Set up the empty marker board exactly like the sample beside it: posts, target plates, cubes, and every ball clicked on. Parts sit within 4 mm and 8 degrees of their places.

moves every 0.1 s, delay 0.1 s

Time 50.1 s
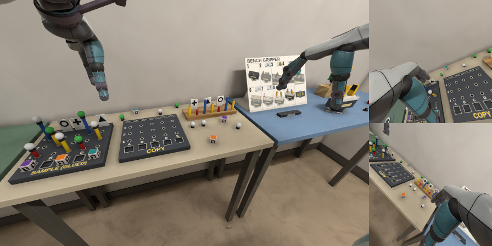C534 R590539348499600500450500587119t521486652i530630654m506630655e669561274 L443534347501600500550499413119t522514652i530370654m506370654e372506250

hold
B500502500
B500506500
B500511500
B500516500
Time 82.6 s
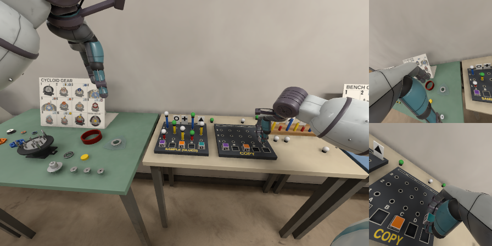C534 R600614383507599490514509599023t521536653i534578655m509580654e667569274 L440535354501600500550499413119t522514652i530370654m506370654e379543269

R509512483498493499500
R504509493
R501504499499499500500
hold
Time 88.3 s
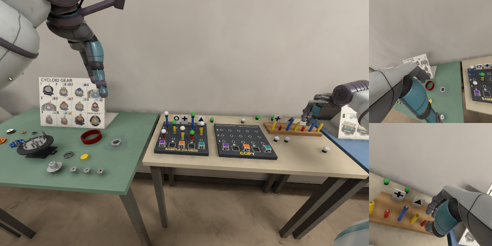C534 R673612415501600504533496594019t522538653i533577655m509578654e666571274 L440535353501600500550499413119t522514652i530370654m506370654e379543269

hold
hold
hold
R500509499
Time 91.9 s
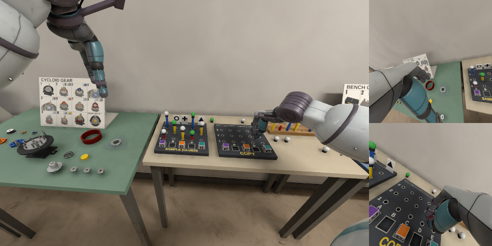C534 R592615390500600505508495600000t522547653i533565654m509570655e667569275 L440535354501600500550499413119t522514652i530370654m506370654e379543269

hold
R500500500
hold
R500501500
R501503500
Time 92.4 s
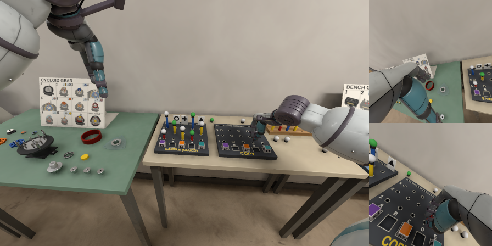C534 R591615390499600505508495600000t522547653i533565654m509570655e667569275 L440535354501600500550499413119t522514652i530370654m506370654e379543269

R501505500
R501505501
R500505501
R500505500
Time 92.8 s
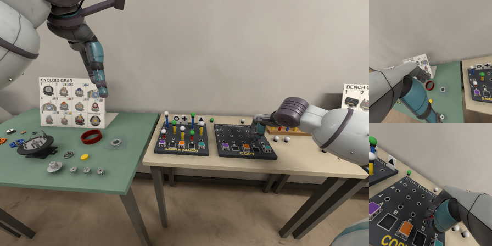C534 R592617391499600505508495600000t522547653i533565654m509570655e667569275 L440535354501600500550499413119t522514652i530370654m506370654e379543269

R500506500t499508497
R500506500
R499506500
R499506500500500499500
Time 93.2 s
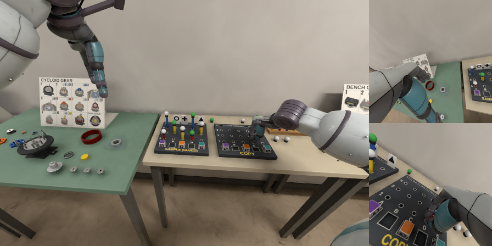C534 R591620391500600505508495600000t522547652i533565654m509570655e667570275 L440535354501600500550499413119t522514652i530370654m506370654e379543269

R500504500
hold
hold
R500500500
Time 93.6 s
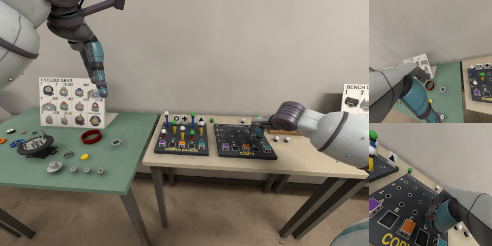C534 R591621391500600505508495600000t522547652i533565654m509570655e667569275 L440535354501600500550499413119t522514652i530370654m506370654e379543269

hold
Rt500504499i500498499m500497498
R500501500t500501500i500499500m500499500
Rt500499500i500501500m500501500
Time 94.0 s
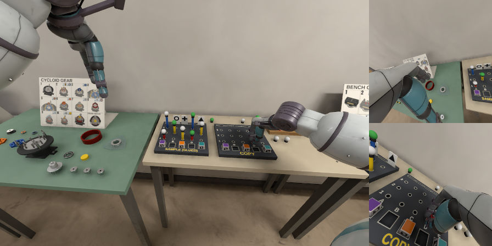C534 R591621391500600505508495600001t522546653i534565654m509570655e667569275 L440535354501600500550499413119t522514652i530370654m506370654e379543269

R500501500
Rt500499500i500502500m500501500
Rt500499500m500501500
Rt500496500i500505500m500505500
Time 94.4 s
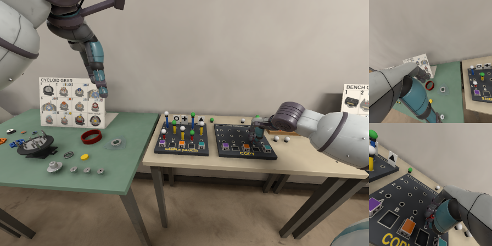C534 R591621391500600505508495600004t522545653i534567654m509572655e667569275 L440535354501600500550499413119t522514652i530370654m506370654e379543269

Rt500491500i500514500m500509499
R500499500i500514500m500509500
R500498500i500508500m500504500
R500492500
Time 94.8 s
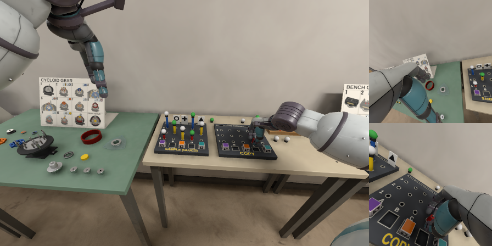C534 R591621391500600505508495600024t522536653i534581654m509581654e667569275 L440535354501600500550499413119t522514652i530370654m506370654e379543269

R500481500i500499500
R507473504500501500500t500502500i500498500m500497500
R522472512499503500500t500501500i500501500m500499500e500497502
R536476520500505500500t500505499i500499499m500498499e501496500
